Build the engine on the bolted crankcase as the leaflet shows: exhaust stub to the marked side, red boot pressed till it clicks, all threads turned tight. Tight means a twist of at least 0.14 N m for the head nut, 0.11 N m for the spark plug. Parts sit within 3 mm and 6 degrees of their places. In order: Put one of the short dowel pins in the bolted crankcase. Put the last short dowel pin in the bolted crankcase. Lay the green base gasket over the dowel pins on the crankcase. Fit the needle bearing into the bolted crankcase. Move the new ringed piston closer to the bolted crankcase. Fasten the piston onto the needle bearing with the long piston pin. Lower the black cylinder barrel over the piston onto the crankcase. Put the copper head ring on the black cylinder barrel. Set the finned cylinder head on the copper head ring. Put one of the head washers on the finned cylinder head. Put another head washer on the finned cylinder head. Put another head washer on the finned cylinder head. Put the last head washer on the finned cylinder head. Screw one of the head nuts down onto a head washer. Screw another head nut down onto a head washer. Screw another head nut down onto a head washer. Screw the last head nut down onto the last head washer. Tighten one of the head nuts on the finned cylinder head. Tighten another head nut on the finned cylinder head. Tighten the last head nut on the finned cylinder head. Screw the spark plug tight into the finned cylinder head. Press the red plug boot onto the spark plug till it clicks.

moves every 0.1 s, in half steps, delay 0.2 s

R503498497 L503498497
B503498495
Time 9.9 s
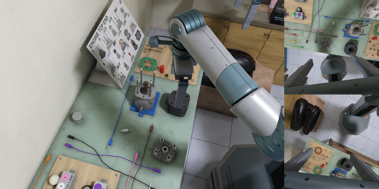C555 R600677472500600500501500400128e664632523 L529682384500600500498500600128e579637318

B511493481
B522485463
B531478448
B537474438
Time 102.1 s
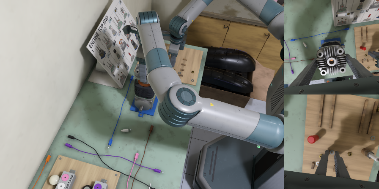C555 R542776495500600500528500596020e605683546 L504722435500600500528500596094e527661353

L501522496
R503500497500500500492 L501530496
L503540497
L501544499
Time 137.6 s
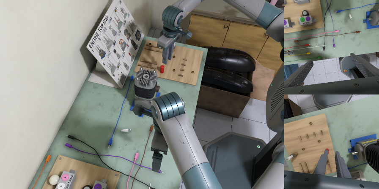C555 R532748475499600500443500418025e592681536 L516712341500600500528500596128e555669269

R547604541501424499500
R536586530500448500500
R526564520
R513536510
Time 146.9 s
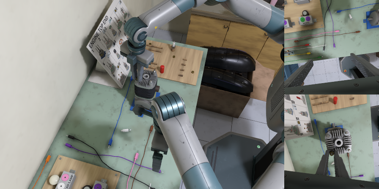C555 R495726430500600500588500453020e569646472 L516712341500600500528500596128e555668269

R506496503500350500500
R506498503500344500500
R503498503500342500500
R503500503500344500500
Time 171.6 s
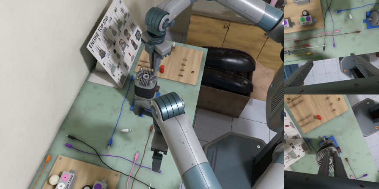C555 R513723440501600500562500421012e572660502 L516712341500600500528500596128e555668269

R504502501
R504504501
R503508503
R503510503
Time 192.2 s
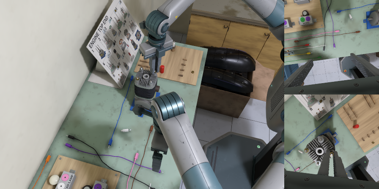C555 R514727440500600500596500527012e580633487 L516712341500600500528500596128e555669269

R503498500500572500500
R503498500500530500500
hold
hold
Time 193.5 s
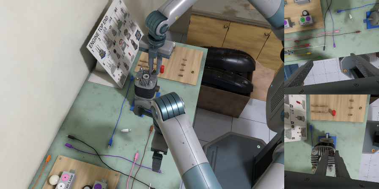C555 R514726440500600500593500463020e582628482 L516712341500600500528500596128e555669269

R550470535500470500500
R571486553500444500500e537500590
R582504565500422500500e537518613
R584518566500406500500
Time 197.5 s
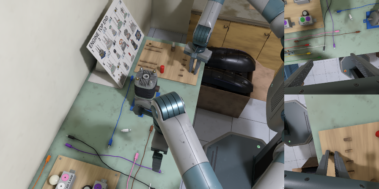C555 R569777482500600500417500555012e610674548 L516712341500600500528500596128e555669269

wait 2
R499484499
R496468496500496500500
R484442485500482500500
R474422472500464500500e483452477
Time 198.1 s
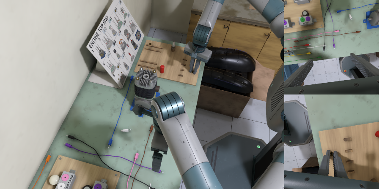C555 R568775482500600500416500555012e610673547 L516712341500600500528500596128e555669269

R460410461500440500500e470442465
R453406454500422500500
R450410451500410500500
R449414449500406500500
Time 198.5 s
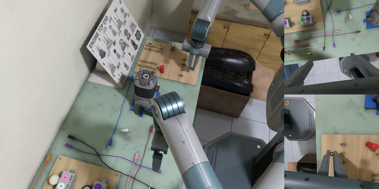C555 R563762476500600500404500529012e606664543 L516712341500600500528500596128e555669269

R449418449500404500500e460464455
R447422448500402500500e457470452
R446426447500402500500e456474451
R445428445500402500500e455482452
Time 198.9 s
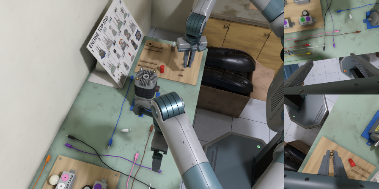C555 R554748468500600500403500476012e600658536 L516712341500600500528500596128e555669269

R443430444499402501500e453484448
R442434442499402501500
R440436441499402501500
R439440439500402500500
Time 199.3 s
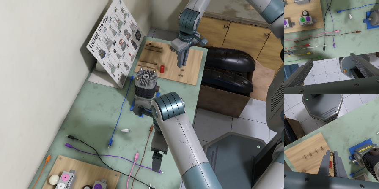C555 R544737459500600500431500428012e592655527 L516712341500600500528500596128e555669269

R437444438500402500500
R436448437500400500500e446502430
R435452435499402501500e446504427
R430456434499402501500e446506421
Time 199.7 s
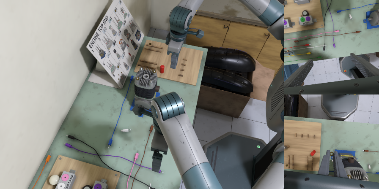C555 R533727448501600500480500402012e583655517 L516712341500600500528500596128e555669269

R428464431500402503500e444512414
R425472428500404503500
R423482427500414503500
R428494431500430503500
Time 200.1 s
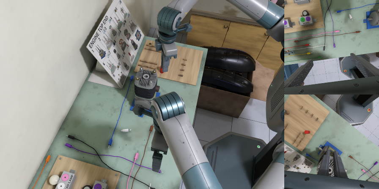C555 R521721437501600500535500406012e574656503 L516712341500600500528500596128e555669269

R445506445500454503500
R463516463
R482512482
R494506494500498500500
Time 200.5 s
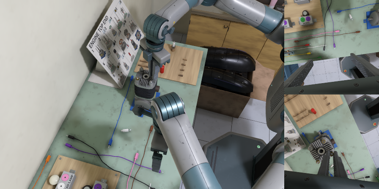C555 R510721427500600500563500422012e568660490 L516712341500600500528500596128e555669269

hold
hold
hold
R504504499
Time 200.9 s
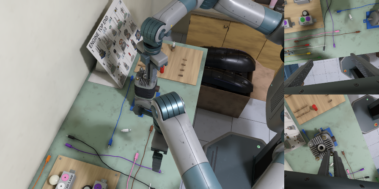C555 R509722426500600500563500423012e567660488 L516712341500600500528500596128e555669269

R506508500
R504512501
R504512501499500501500
R501514501
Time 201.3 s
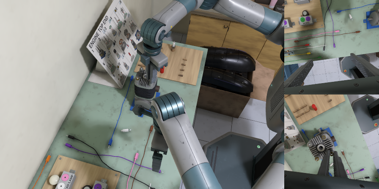C555 R509723426500600500563500423012e567661489 L516712341500600500528500596128e555669269

R503514500
R503510500500502500500
R503504500500512500500
R503502500500552500500
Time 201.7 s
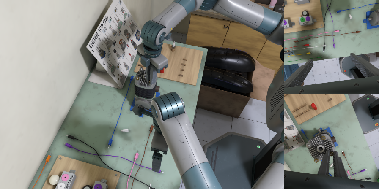C555 R509726426500600500563500422012e567662489 L516712341500600500528500596128e555669269

R503502500500598500500e504486496
R503502500500632500500
R503502500500646500500
R503502500500650500500e507474490
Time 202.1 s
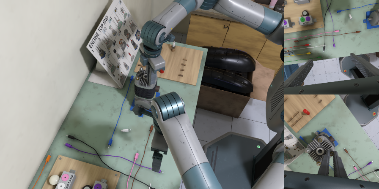C555 R509726426500600500525500403012e567660489 L516712341500600500528500596128e555669269

R503502500500652500500
R503502500500652500500
R503502500500652500500e507474487
R503502500500652500500
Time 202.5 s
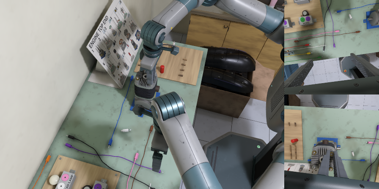C555 R509726426500600500444500417012e568655487 L516712341500600500528500596128e555669269

R503502500500656500500
R503502500500658500500e510466482
R503502500500658500500
R503502500500658500500
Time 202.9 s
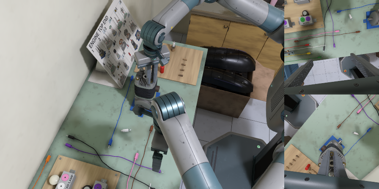C555 R509726426500600500401500490012e570650485 L516712341500600500528500596128e555669269

R503502500500658500500e511462472
R503502500500658500500
R503502500500658500500
R503502500500658500500
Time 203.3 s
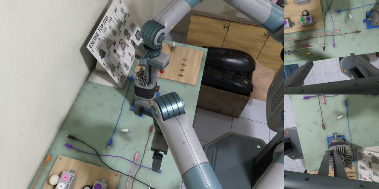C555 R509726426500600500430500571012e572643482 L516712341500600500528500596128e555668269

R503502500500658500500e514462458
R503502500500658500500
R503502500500658500500
R503502500501658499500
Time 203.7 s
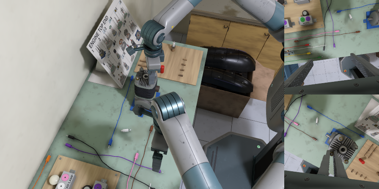C555 R509726426500600499512501599012e575636476 L516712341500600500528500596128e555669269

R503502500501660499500
R503502500501660499500
R503502500500658500500e517468432
R503500500500658500500
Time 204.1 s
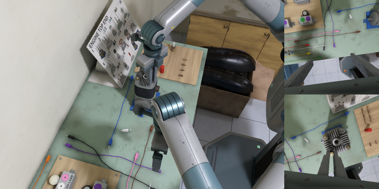C555 R509726426500600500585500552012e578630468 L516712341500600500528500596128e555669269

R503500500500656500500
R503500500501622499500
R503500500500574500500
hold
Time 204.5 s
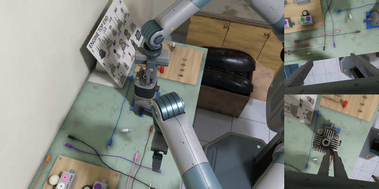C555 R509726426500600500595500469012e582624458 L516712341500600500528500596128e555669269

R503500500500510500500
hold
hold
R504500499500466500510e480524540
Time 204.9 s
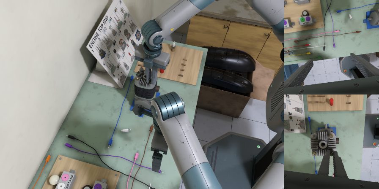C555 R509726426500600500590500456012e582624456 L516712341500600500528500596128e555669269

R504502499500430500508e466546582
R504500501500390500500e455570616
R500498506500366500500
R500496506499352501500
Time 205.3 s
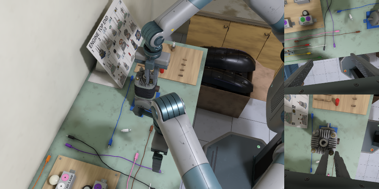C555 R510726425501600500599500486020e579629466 L516712341500600500528500596128e555669269

R500496503499346501500
R503496500499344501500
R504498501500342500500
R503500503500342500500
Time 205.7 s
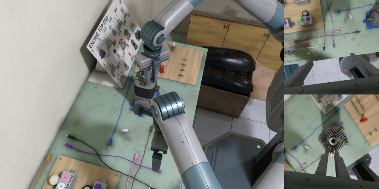C555 R509726426500600500575500566020e575638478 L516712341500600500528500596128e555669269

R503500503500342500500
R501498501500344500500
R501498501500344500500
R503498500500344500500e486542517
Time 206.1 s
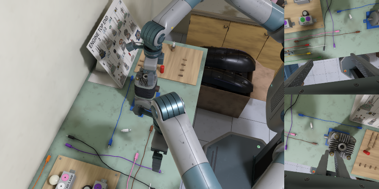C555 R509726426500600500495500600020e572645483 L516712341500600500528500596128e555669269

R504498501500342500500
R504498501500344500500
R503498503500348500500
R501498501500350500500e487536507
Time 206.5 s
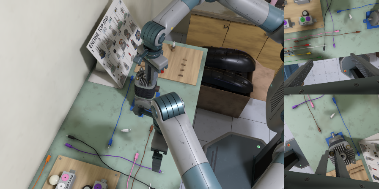C555 R509726426500600500426500567020e570650486 L516712341500600500528500596128e555669269

R501498501500350500500
R503500500499352499500
R504500501500358500500e490528501
R504498501500358500500e493516499
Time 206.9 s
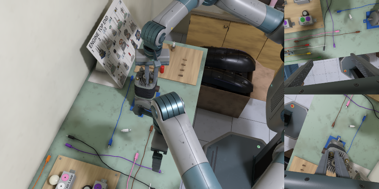C555 R509726426500600500403500478020e568657488 L516712341500600500528500596128e555669269

R504498501500356500500
R504496501500352500500
R503500500500352500500e492528500
R501500501500368500500
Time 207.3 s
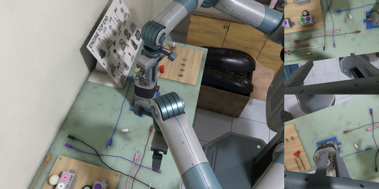C555 R510726426500600500441500419020e567659489 L516712341500600500528500596128e555668269

R501500501500412500500
R501496501500468500480
R504498501500530500500
R504498501500576500500
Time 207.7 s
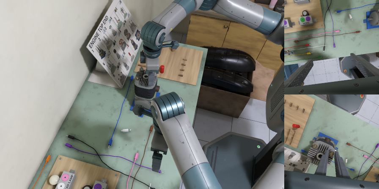C555 R509726426500600500505500400018e566663489 L516712341500600500528500596128e555669269

R504498501500614500500e503482492
R504498501500634500500
R506498500500646500500
R504498499500648500500e506472486
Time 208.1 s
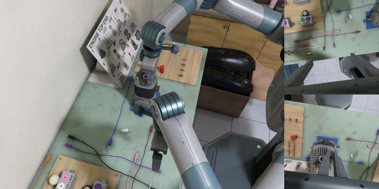C555 R509726426500600500454500411012e567660489 L516712341500600500528500596128e555669269

R504498499500650500500
R504498499500650500500
R504498499500650500500
R504498499500650500500e507472484
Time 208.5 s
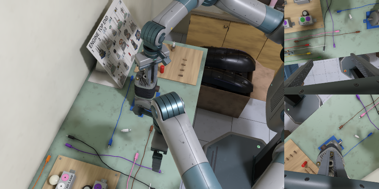C555 R509726426500600500403500477012e568655488 L516712341500600500528500596128e555669269

R503498500499652501500
R503498500499654501500
R503498500500656500500e511464477
R503498500500658500500
